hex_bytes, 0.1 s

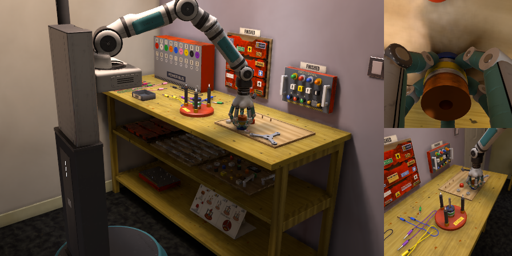R 249 669 1881, 0 100 0, -9 0 -100, 39, tips 0 -32 146, 27 -9 146, 15 20 146, -15 20 146, -29 -9 146. Base. Camera 704, 0 35 94, 100 -1 0

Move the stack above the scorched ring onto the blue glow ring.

7FF802806800800800D82800800800800800800800800800800800800800800800800800800
